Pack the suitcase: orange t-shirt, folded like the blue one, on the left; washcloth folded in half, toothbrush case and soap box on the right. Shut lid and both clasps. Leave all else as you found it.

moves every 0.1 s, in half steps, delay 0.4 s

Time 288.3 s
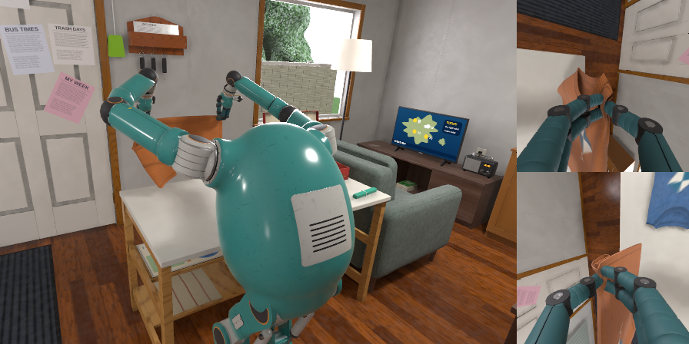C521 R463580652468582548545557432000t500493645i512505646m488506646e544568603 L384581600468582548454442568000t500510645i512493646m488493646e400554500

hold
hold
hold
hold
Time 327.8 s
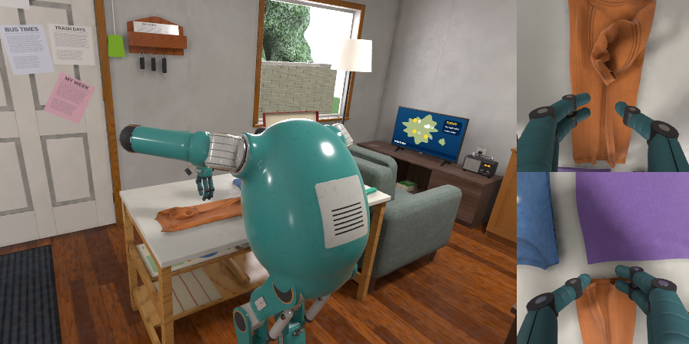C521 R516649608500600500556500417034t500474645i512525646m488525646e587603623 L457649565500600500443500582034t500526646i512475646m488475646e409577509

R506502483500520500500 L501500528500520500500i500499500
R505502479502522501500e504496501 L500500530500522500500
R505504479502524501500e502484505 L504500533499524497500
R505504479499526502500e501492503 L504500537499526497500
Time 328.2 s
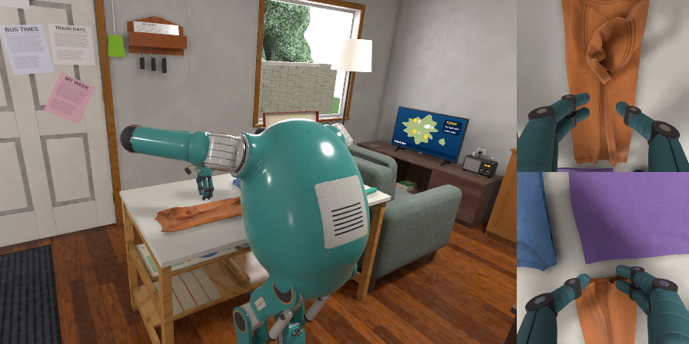C521 R516650606500600500551500414037t500473645i512527646m488526646e587603623 L457649567500600500448500586037t500528646i512474647m488473647e409577510

R504504476499528502500 L505502540500528500500
R505504474500530500500 L508502539500530500500
R504504476500530500500 L508500539500530500500
R501504477499532502500 L512502538501532498500
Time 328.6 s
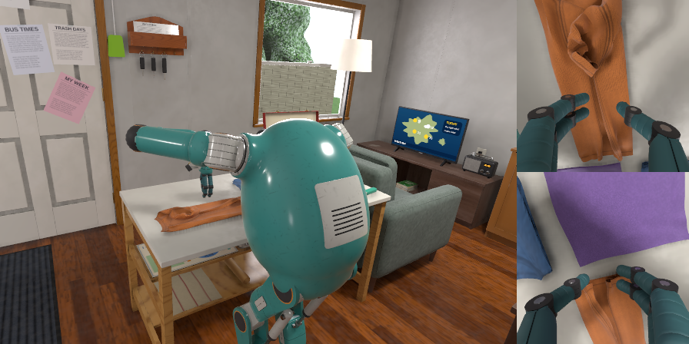C521 R517650602499600502536502407038t500472645i512527646m488527646e588602624 L458649574501600499464501593038t500528646i512473647m488473647e411578515

R501504479499534502500e494502500 L517504537501534498500
R499506478500534500500e490490505 L520502534500534500500
R496506480502534501500e487496502 L523502531500534500500
R493504483501534503500 L528502529501536498500
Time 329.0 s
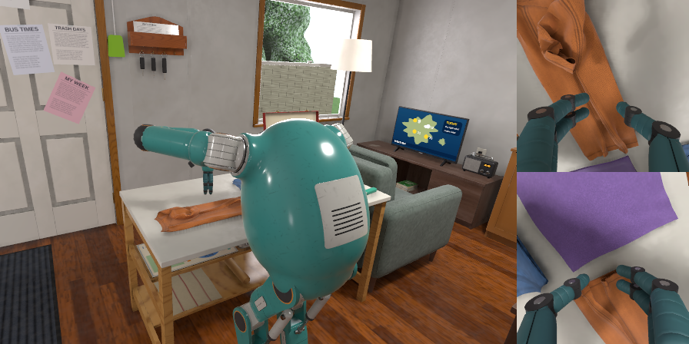C521 R518651597499600502513502401038t500472645i512527646m488527646e587604623 L460649583501600498486502599038t500528646i512473647m488473647e415579523

R493506485499536502500 L531504526499536497500
R491506489499536502500 L534506524499534497500
R489506488499534502500e484504499 L534508524501534498500
R487506487499534502500e482492502 L534508524501534498500
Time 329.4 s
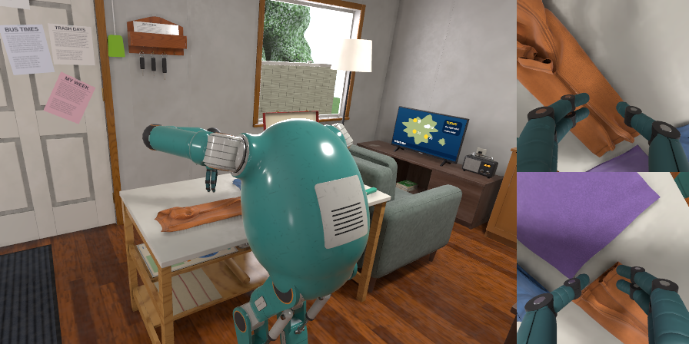C521 R517652592498600503487503401038t500472645i512527646m488527646e585604623 L464650590502600498513502599038t500528646i512473647m488473647e420580530

R487506487502534501500e481496500 L536510523501534498500
R487506487501532503500e482508496 L536510523501532498500
R487508487499532502500e486516493 L536512523501532498500
R489506490499530502500e486516493 L536512523501530498500
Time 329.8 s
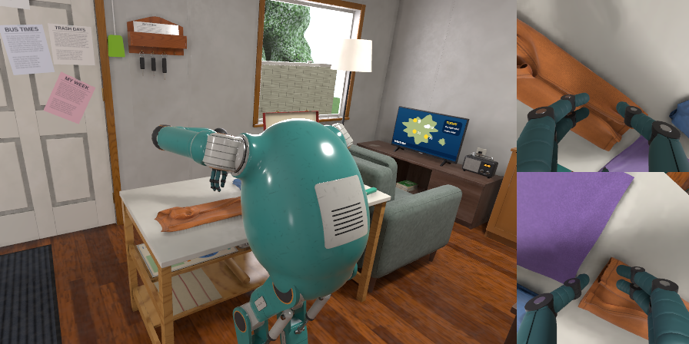C521 R515654589497600503461502408038t500472645i512527646m488527646e582607622 L472651596503600496539502592038t500528646i512473647m488473647e426582537

R489504490499528502500e484502499 L535510522501528498500
R489506490499526502500e484492503 L532514517501526498500
R488504492499524502500e483494500 L530510517501526498500
R488504492500522500500e486504497 L528510516501522498500
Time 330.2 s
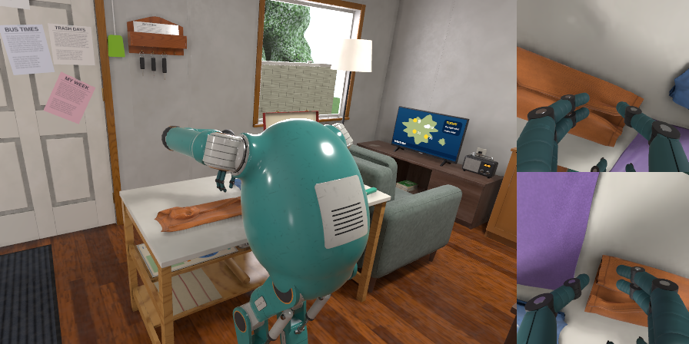C521 R512655587497600504439502421038t500472645i512527646m488527646e578608622 L480654601504600496561501579038t500528646i512473647m488473647e433584543

R490506492500520500500 L526512515500520500500
R492504493501518503500 L523508512500518500500
R496504494501514503500 L520508509501514498500
R497502497500508500500 L511504506
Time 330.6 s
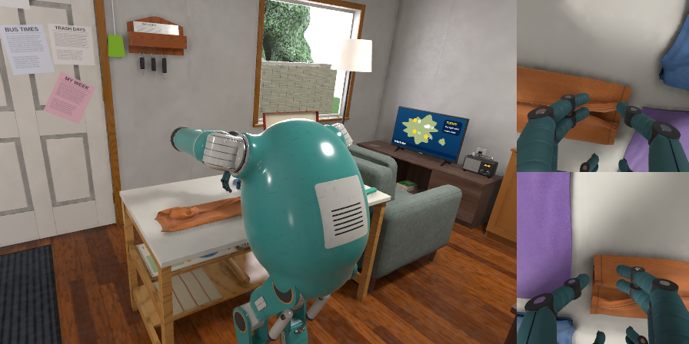C521 R510656585496600505425501434038t500472645i512527646m488527646e575608622 L487656605504600495575500566038t500528646i512473647m488473647e440585548

L504502501500502500500
L500500500
hold
hold
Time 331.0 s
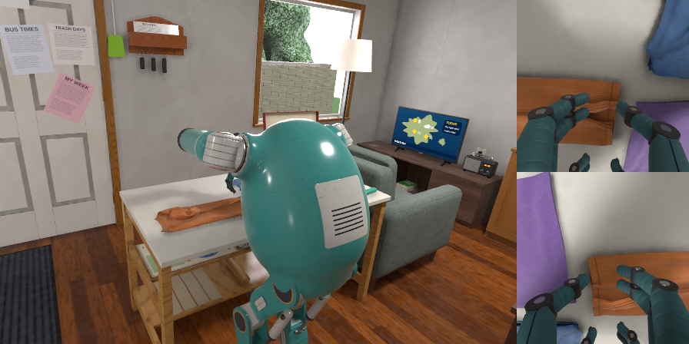C521 R508657583496600506417500444038t500472645i512527646m488527646e572610620 L492658607504600494583500556038t500528646i512473647m488473647e446587551

R497508501 L498506499
R496516501 L498514499
R496522501 L499522497
R494524500 L498526495
R494526498 L497528497
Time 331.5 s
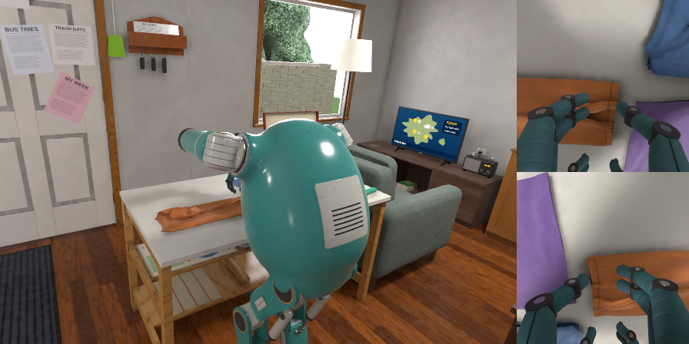C521 R508657583496600506417500444038t500472645i512527646m488527646e572610620 L492658607504600494583500556038t500528646i512473647m488473647e446587551

R494526500 L497526497
R494524500 L497522497
R494518500 L497518497
L498510499
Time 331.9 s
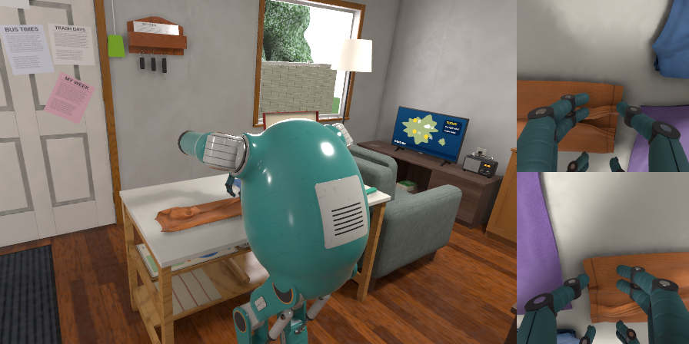C521 R507662583496600506417500444038t500472645i512527646m488527646e572612619 L491663607504600494583500556038t500528646i512473647m488473647e446589551

R500502500
hold
hold
R500502500 L500502500
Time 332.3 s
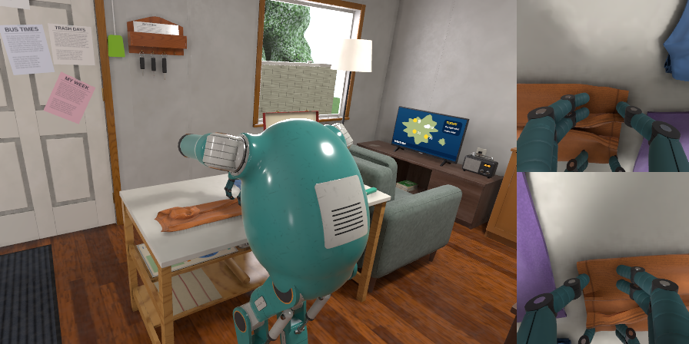C521 R506667583496600506417500444038t500472645i512527646m488527646e572614618 L491668606504600494583500556038t500528646i512473647m488473647e446592550

R500504500 L500504500
R500506500 L500508500
R500506500 L501508498
R500506500 L501508498
R500506500 L500508500
R500506500 L501508498
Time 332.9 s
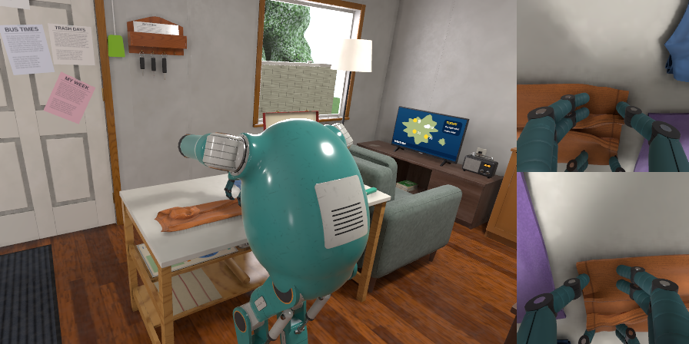C521 R506667583496600506417500444038t500472645i512527646m488527646e572615618 L491668606504600494583500556038t500528646i512473647m488473647e446592550

R499508502
hold
R500506500
Ri500500501
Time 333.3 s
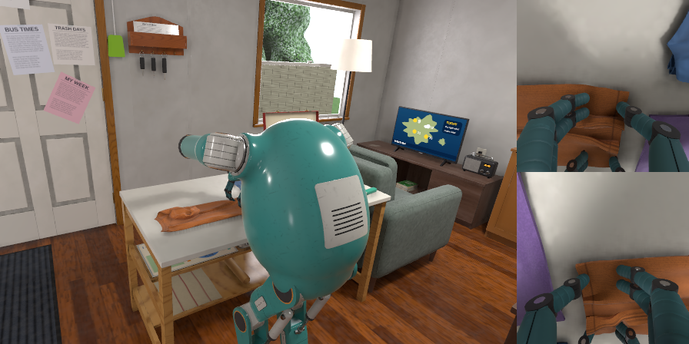C521 R506669583496600506417500444038t500472645i512527646m488527646e572615617 L491669606504600494583500556038t500528646i512473646m488473646e447593550

L501508498
Rm500501500 Li500500501
Rt500500501i500501501
Lt500501500m500500501
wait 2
Rt500506500i500495501m500496501 Lt500496500i500505500m500505500
Ri500495500m500496500 Lm500506500
R499504502t500506500i500495500m500495500 Lt500495500i500505500
Rt500506500i500494500m500494500 Lt500496500i500505500m500506500
Rt500506500 L500506500t500496500i500505500m500505500
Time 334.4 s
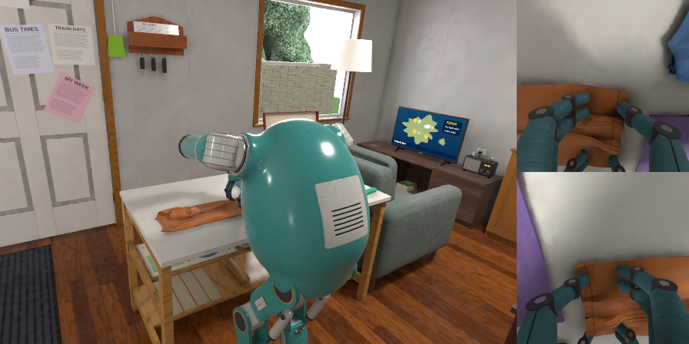C521 R506669583496600506417500444038t500472646i512527646m488527646e572616617 L491669606504600495583500556038t500528645i512473647m488473647e447593550

R502506501t500506500i500495500m500495500 Lt500496500i500505500m500506500
Rt500506500i500495500m500494500 Lt500496500i500505500m500506500
Rt500506500i500495500m500494500 Lt500496500i500505500m500506500
Rt500506500i500495500m500494500 L500508500t500496500i500504500m500506500
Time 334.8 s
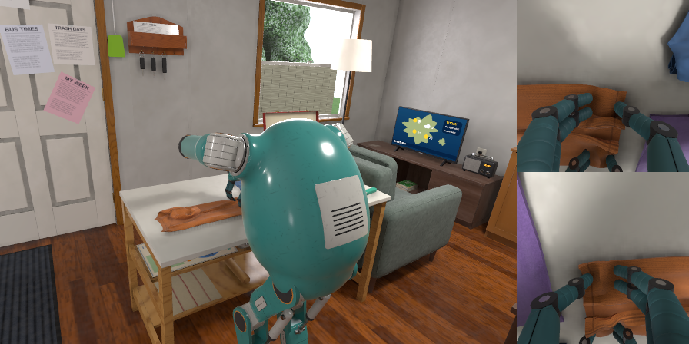C521 R506669583496600506417500444027t500478646i512522647m488522647e572615617 L491669606504600494583500556029t500524645i512478646m488478647e447593550

Rt500506500i500495500m500494500 Lt500496500i500504500m500506499
Rt500506500i500495500m500494500 Lt500496500i500504500m500506499
Rt500506500i500494500m500494500 L501508498t500496500i500504500m500505500
Rt500501499i500494499m500493499 Lt500496500i500504500m500505500
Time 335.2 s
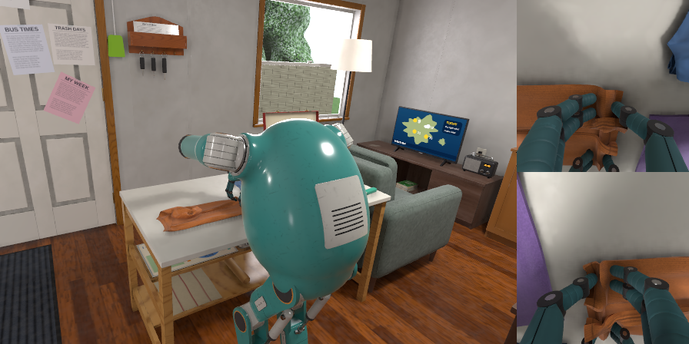C521 R506669583496600506417500444015t500485646i512517647m488516647e572615617 L491669606504600494583500556019t500520645i512483646m488484647e447593550

Ri500498499m500492499 Lt500495500i500504500m500505500
Rm500492499 Lt500495500i500504500m500506499
Rm500492498 Lt500500499i500505500m500506499
Rm500496498 Lt500501499i500505500m500507499
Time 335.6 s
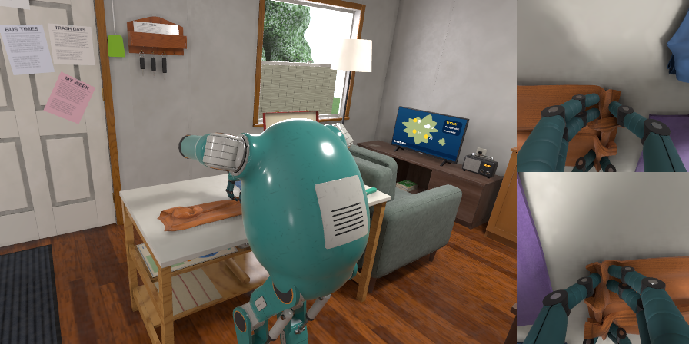C521 R506669583496600506417500444007t500489647i512515647m488512648e572615617 L491669606504600495583500556011t500517645i512487646m488489647e447593550

Rt500510496i500492497m500490495 L500508500t500501500i500505500
Rt500519491i500485494m500484492 Li500506499m500506499
Rt500525487i500480492m500479489 Lm500501499
Li500506500
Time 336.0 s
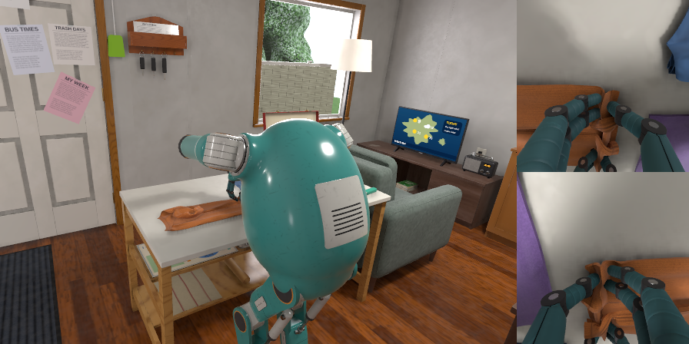C521 R505669583496600506417500444007t500487646i512514647m488507648e572615617 L491669606504600495583500556006t500515646i512491647m488492647e446593550

Li500503500m500502500
Rt500523487 Lt500490496i500507496m500509496
Lt500481492i500514493m500516493
R499508502 L501506498t500475487i500519489m500521489
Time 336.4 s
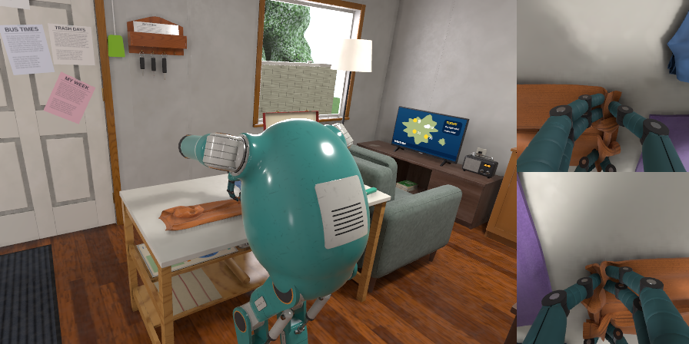C521 R506669583496600506417500444002t500490645i512511646m488507647e572616617 L491669606504600494583500556005t500516646i512494647m488494647e447593550

L499506497i500518490
R502506501 Lm500519490
L500508500
hold
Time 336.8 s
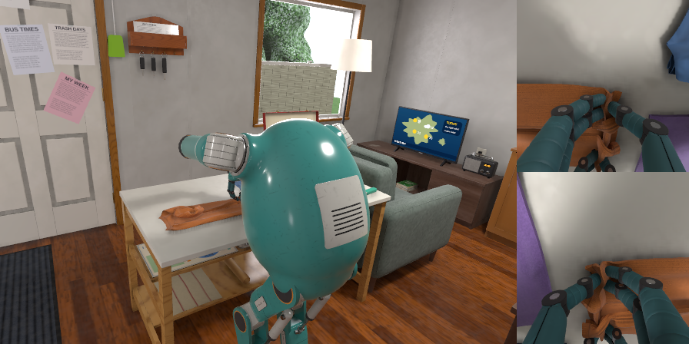C521 R506669583496600506417500444002t500490645i512511646m488507647e572616617 L491669606504600495583500556001t500515645i512496646m488496646e447593550

hold
hold
L498508499
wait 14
R500500500 L499502497
R498494499501500498500 L497496497500500500500
R497486497 L495488496501500498500
R497480497501500498500 L493480496t500478489i500516491
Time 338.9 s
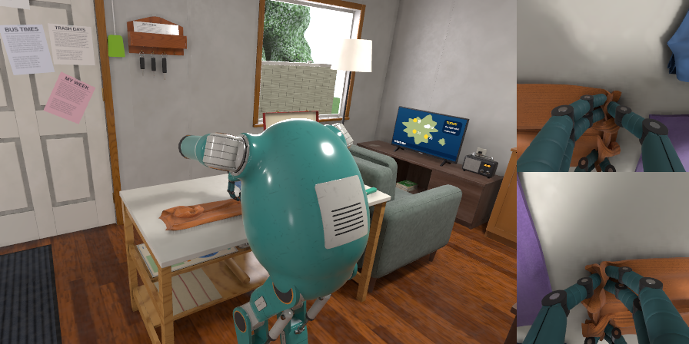C521 R506669583496600506417500444002t500490645i512511646m488507647e572616617 L491670606504600495583499556000t500514645i512497646m488497646e447593550

R495476496501500496500 L493474496501500498500
R494472494 L491474495
R492472493501500496500e476474509 L489472494501500498500
R492470493503500497500e470458513 L490470492501500496500
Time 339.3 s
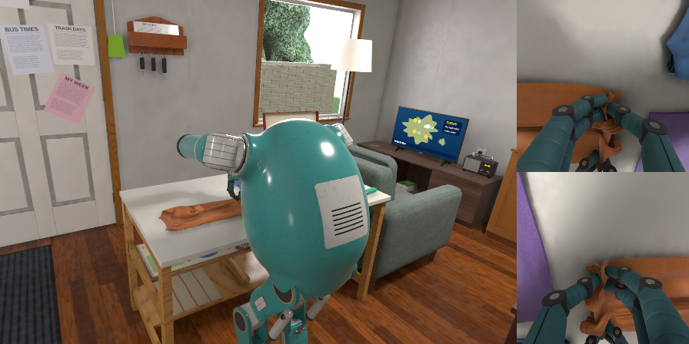C521 R505667583497600506417501444001t500490645i512510646m488507647e571615618 L490668605505600495583499556000t500513644i512498645m488497646e445593549

R488470492503500497500e466452514 L488468492501500496500
R486470491501500496500e463454509 L487470489501500496500
R484468490502500494500e463462502 L483470488503500497500
R481468487e462462500 L480468489503500497500
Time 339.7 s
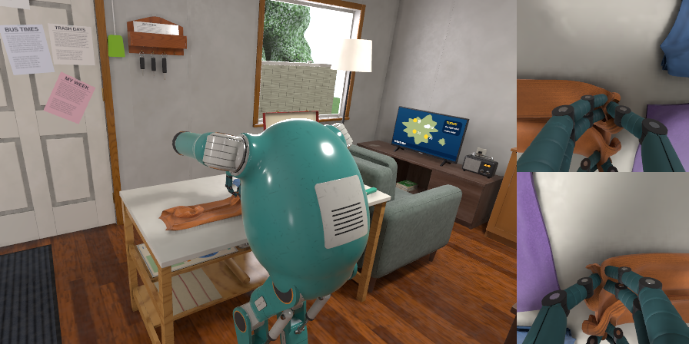C521 R504661582499600508417504444001t500490645i512510646m488507647e566611618 L488661604506600496583497556000t500513644i512498645m488497646e441589548

R479470487501500496500e460458501 L481468487502500494500
R479470487502500494500e459462496 L482470485
R479470487504500495500e460460493 L479470487501500496500
R479474487503500497500e462456493 L479472487503500497500
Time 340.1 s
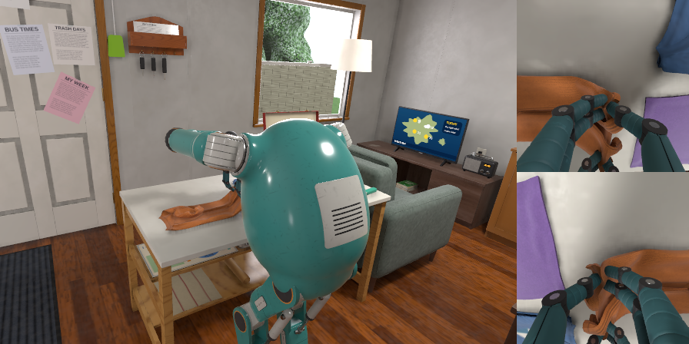C521 R500653579502600510417507444001t500490645i512510646m488507647e556599620 L484653602509600498583493556000t500513644i512498645m488497646e434585543

R478476484501500496500e463464491 L478478484501500496500
R478476484501500496500e464464488 L477478486501500496500
R477478486503500497500e465458486 L477476486501500496500
R477482486503500497500e467468486 L478480484501500496500
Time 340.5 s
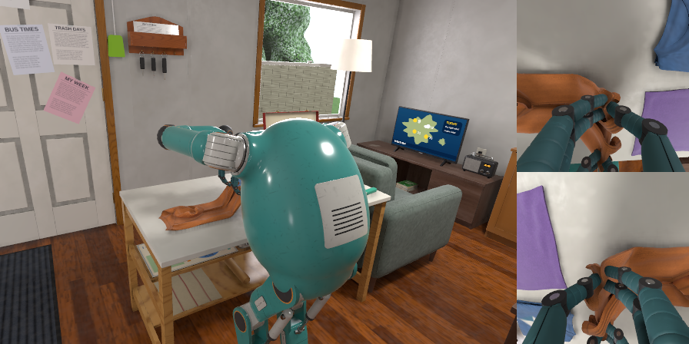C521 R496647577505599512418511444001t500490645i512510646m488507647e550592619 L481647599512599500583490555000t500513644i512498645m488497646e430582540

R479482487501500496500 L478484484501500496500
R479484487 L479484487503500497500
R481486487503500499500 L481486487
R484488486 L483490488501500498500
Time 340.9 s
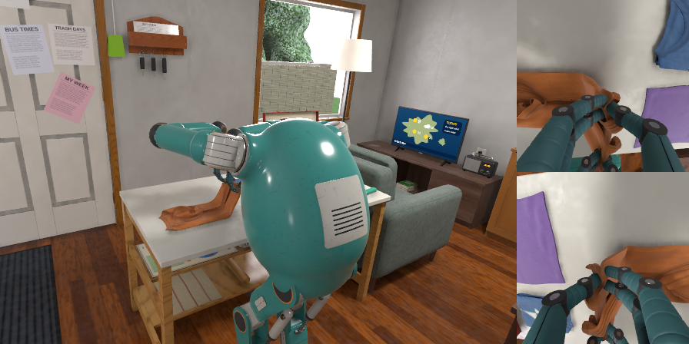C521 R491642573508599514418514445001t500490645i512510646m488507647e542584617 L476642596515599501582487555000t500513644i512498645m488497646e424580535

R485490488501500498500e481484487 L484490490
R488492492501500498500e483480488 L488492492501500498500
R492496497e490486492 L493496496
R498500499
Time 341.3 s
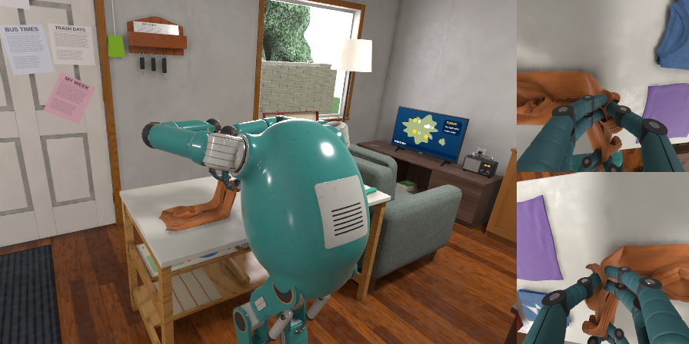C521 R487638570510598515418516445001t500490645i512510646m488507647e535581614 L471639593516599503582485555000t500513644i512498645m488497646e420578529

hold
hold
hold
hold
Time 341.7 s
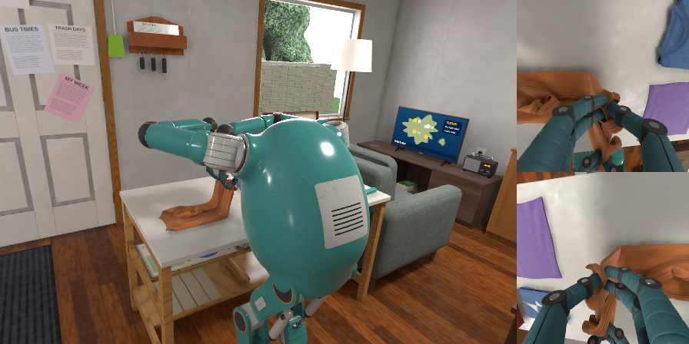C521 R485637569510598515418517445001t500490645i512510646m488507647e532577611 L469638591518598503582483555000t500513644i512498645m488497646e418577527

B500503500
B500509500
B500516500
R497500497501500498500 L497500497501498498500 B500522500
B500527499
B501531499
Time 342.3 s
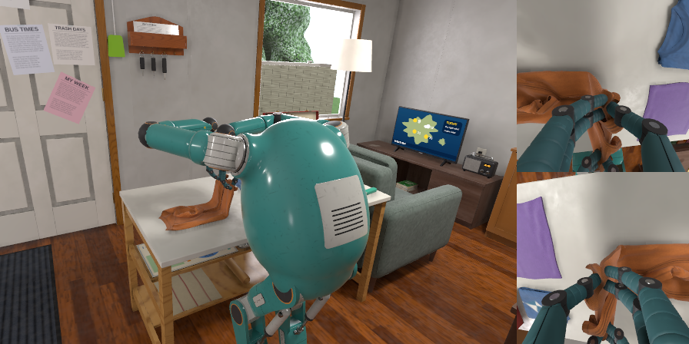C521 R484637569510598515418517445001t500490645i512510646m488507647e532577611 L469638591517598503582484555000t500513644i512498645m488497646e417577526

B501533499
B500533500
B500533500
B500532499
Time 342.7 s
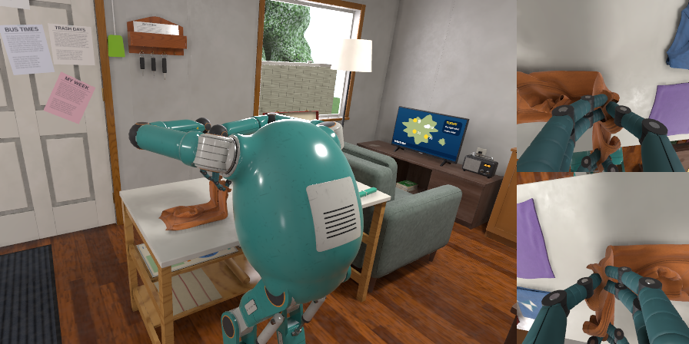C521 R477637564511598515418517445001t500490645i512510646m488507647e524577606 L462638586518598504581483555000t500513644i512498645m488497646e410578521

B500528499
B500524500
B500519500
B500513500
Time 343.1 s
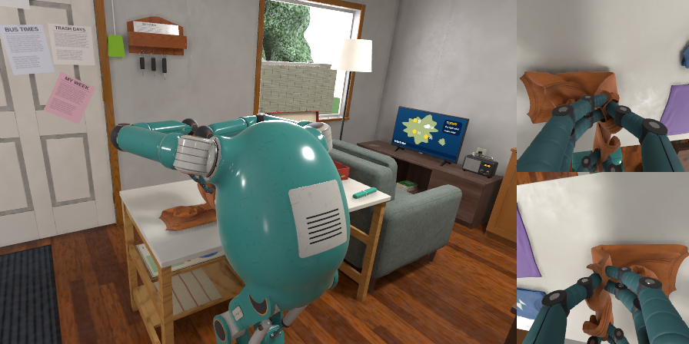C521 R465637555511598515418518445001t500490645i512510646m488507647e512577598 L449638578518598504582483555000t500513644i512498645m488497646e398578513

B500506500
hold
hold
hold
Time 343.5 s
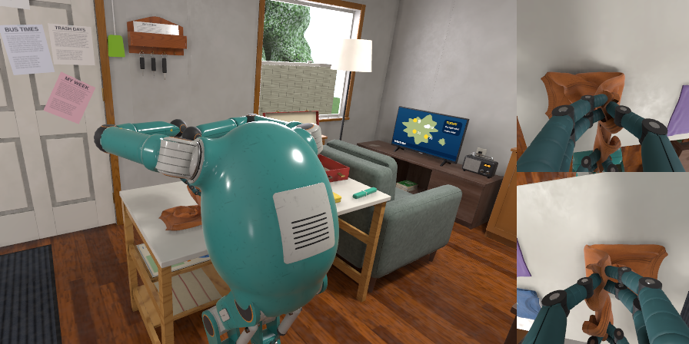C521 R456637549511598515418518445001t500490645i512510646m488507647e503577592 L440638572518598504582483555000t500513644i512498645m488497646e388578507

hold
hold
hold
hold
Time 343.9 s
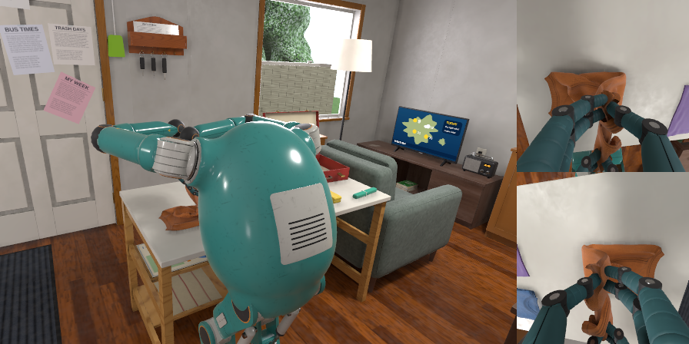C521 R455637549511598515418518445001t500490645i512510646m488507647e502577591 L439638571518598504582483555000t500513644i512498645m488497646e387578506

hold
hold
hold
hold
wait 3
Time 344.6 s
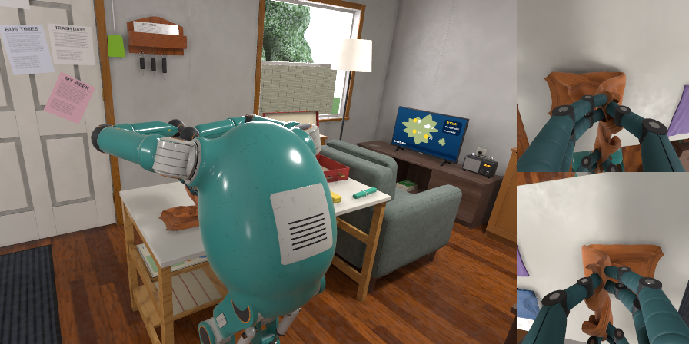C521 R455637549511598515418518445001t500490645i512510646m488507647e502577591 L439638571518598504582483555000t500513644i512498645m488497646e387578506

hold
R495502496501500498500 L495502496501500498500
R489504494 L490504492
R486506491503500497500 L486506491503500497500
R484508490504500495500 L484508490504500495500
R483510488504500495500 L482510490504500495500
R483510488504500495500 L480512489504500495500
R481512487504500495500e474496476 L481512487504500493500
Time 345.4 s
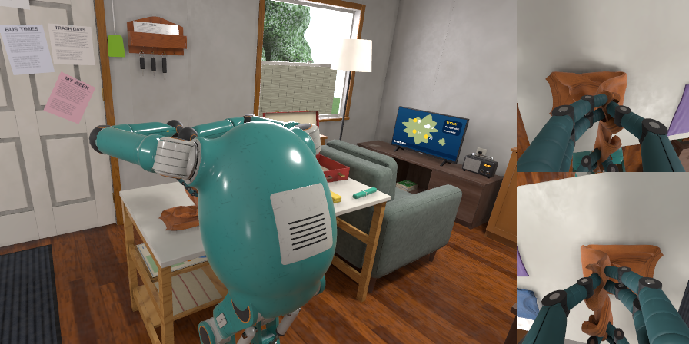C521 R453638548512598516418519445001t500490645i512510646m488506647e501578590 L438638570519598504582482555000t500513644i512498645m488497646e386578505

R479516487504500495500e470490471 L479514487504500493500
R479516487506500496500e471486469 L479516487504500493500
R479516487506500496500e472492469 L479518487504500493500
R481520487504500493500e473504468 L479520487504500493500
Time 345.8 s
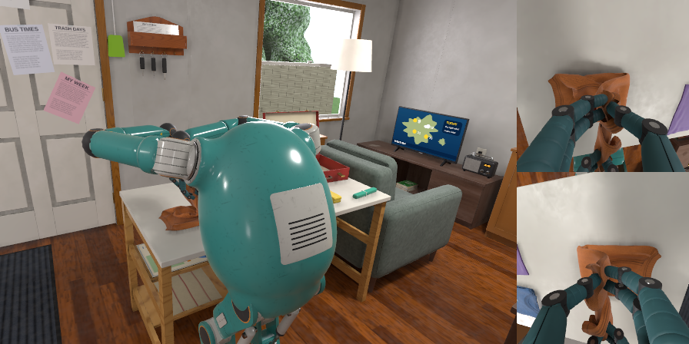C521 R449640545516597519419524446001t500490645i512510646m488506647e495578585 L434641568523597507581477554000t500513644i512498645m488497646e383580500

R481522487504500493500 L481520487504500493500
R481522487504498493500 L481522487504500493500
R482524485504498493500 L481526487504500493500
R481526487504500495500 L481526487504500493500
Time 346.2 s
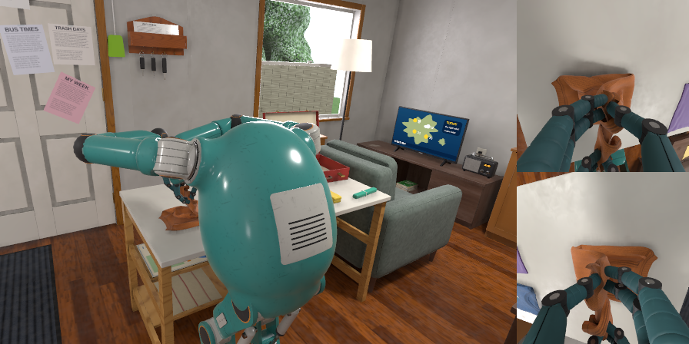C521 R445644542520595522420529447001t500490645i512510646m488506647e489576579 L430644565528595511579471553000t500513644i512498645m488497646e380582493

R483526488504500495500 L483526488504500493500
R485526488504500493500 L484526490504500493500
R486526491504500493500 L486526491504500493500
R488526492504500495500 L488526492504500495500
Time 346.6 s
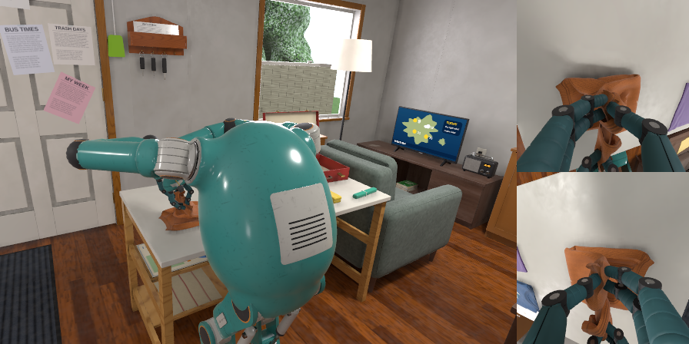C521 R441649540526593526423536448001t500490645i512510646m488506647e484579571 L426649562533593514578465552000t500513644i512499645m488498646e378585486

R490524492504500495500 L490524492504500495500
R492524493503500497500 L492522493504500495500
R491522495503500497500 L492522493503500497500
R491520495503500497500 L493520496503500497500
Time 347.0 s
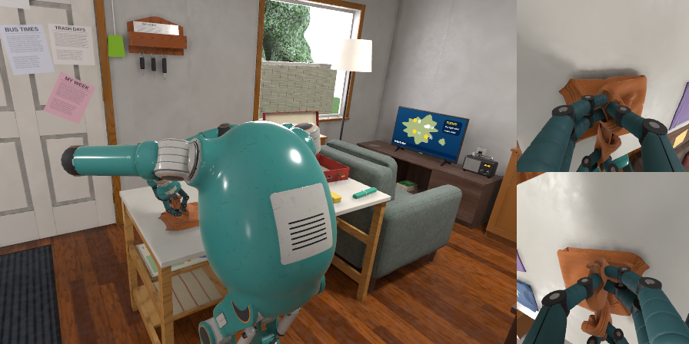C521 R438654538530591528424541449001t500490645i512509646m488506647e480583563 L422655560538591517576459551000t500513644i512499645m488498646e377589481

R493518496503500497500 L492520497
R495518496 L494516498501500496500
R497514497503500499500 L497514497
R498508499
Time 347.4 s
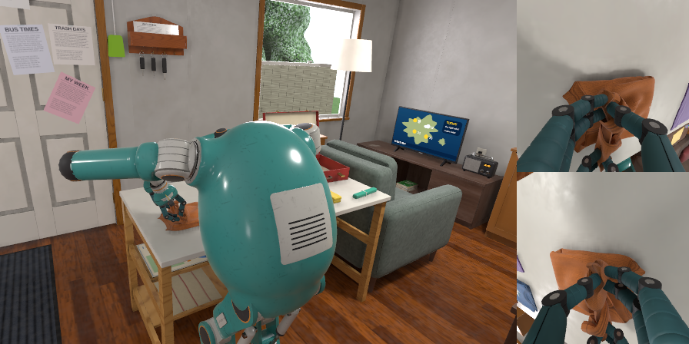C521 R436659536533589531426545450001t500490645i512509646m488506647e477587557 L421660558541589519574455550000t500513644i512499645m488498646e376591477

L500502500
hold
hold
hold
